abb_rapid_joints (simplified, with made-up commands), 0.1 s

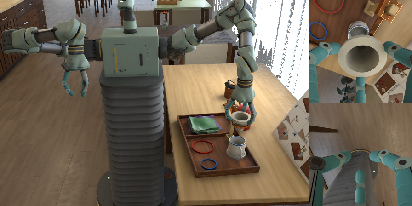R joints 116 45 -85 123 -117 120 -6, 423 -190 339, 25 0 -97, -70 -70 -18, 38, tips 0 -27 147, 23 13 146, -23 13 147. L joints -31 134 3 100 -72 67 144, 430 466 206, -4 3 -100, -87 49 5, 77, tips 0 51 146, 39 -22 146, -39 -22 146. Torso joints 361. Base. Camera 1552 88 883, -88 1 -47, 3 100 -2
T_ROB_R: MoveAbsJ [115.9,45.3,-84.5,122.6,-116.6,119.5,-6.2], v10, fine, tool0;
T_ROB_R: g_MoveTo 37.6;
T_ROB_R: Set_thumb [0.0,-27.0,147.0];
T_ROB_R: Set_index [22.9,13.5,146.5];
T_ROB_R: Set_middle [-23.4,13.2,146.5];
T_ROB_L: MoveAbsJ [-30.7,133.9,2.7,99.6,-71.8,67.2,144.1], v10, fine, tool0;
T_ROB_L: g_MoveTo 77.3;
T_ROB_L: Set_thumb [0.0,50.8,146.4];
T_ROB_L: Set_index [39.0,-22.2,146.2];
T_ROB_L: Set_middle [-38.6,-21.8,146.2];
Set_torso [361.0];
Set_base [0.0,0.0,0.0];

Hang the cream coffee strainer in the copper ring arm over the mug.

T_ROB_R: MoveAbsJ [115.9,45.3,-84.5,122.6,-116.5,119.5,-6.1], v10, fine, tool0;
T_ROB_R: g_MoveTo 37.9;
T_ROB_R: Set_thumb [0.0,-26.9,147.0];
T_ROB_R: Set_index [23.2,13.5,147.1];
T_ROB_R: Set_middle [-23.9,13.7,146.8];
T_ROB_L: MoveAbsJ [-32.4,134.4,3.2,99.0,-71.7,67.0,144.2], v80, fine, tool0;
T_ROB_L: g_MoveTo 62.8;
T_ROB_L: Set_thumb [0.0,44.8,145.6];
T_ROB_L: Set_index [27.8,-17.2,144.2];
T_ROB_L: Set_middle [-27.3,-16.7,144.3];
